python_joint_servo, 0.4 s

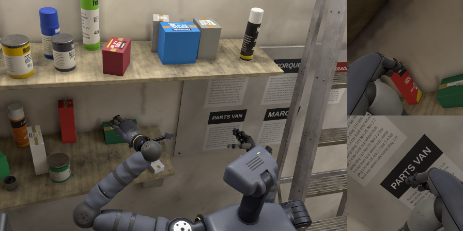R joints 18 6 9 132 33 -58 73, 556 -183 1349, 58 81 1, 81 -58 11, 96, tips 15 -12 123, 21 106 124, 4 106 125, -13 107 122, -28 104 102. L joints 97 69 -43 129 47 -104 60, 467 361 1522, 64 20 -74, -66 -35 -66, 96, tips 15 11 123, 21 -102 125, 4 -107 125, -12 -104 122, -28 -103 103. Torso joints 867. Camera -565 523 2394, 76 -26 -59, -26 -96 10
right.servo_j([0.313, 0.108, 0.157, 2.298, 0.572, -1.020, 1.266])
right.gripper.move(0.096)
right.move_thumb(0.015, -0.012, 0.123)
right.move_index(0.021, 0.106, 0.124)
right.move_middle(0.004, 0.106, 0.125)
right.move_ring(-0.013, 0.107, 0.122)
right.move_little(-0.028, 0.104, 0.102)
left.servo_j([1.701, 1.203, -0.744, 2.254, 0.823, -1.812, 1.047])
left.gripper.move(0.096)
left.move_thumb(0.015, 0.011, 0.123)
left.move_index(0.021, -0.102, 0.125)
left.move_middle(0.004, -0.107, 0.125)
left.move_ring(-0.012, -0.104, 0.122)
left.move_little(-0.028, -0.103, 0.103)
torso.move(0.867)

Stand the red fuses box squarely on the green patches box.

right.servo_j([0.311, 0.108, 0.157, 2.300, 0.572, -1.020, 1.265])
left.servo_j([2.028, 1.217, -0.747, 2.151, 1.068, -1.962, 1.208])
left.move_thumb(0.015, 0.010, 0.124)
left.move_index(0.021, -0.104, 0.124)
left.move_middle(0.004, -0.104, 0.126)
left.move_ring(-0.012, -0.105, 0.122)
left.move_little(-0.028, -0.102, 0.103)
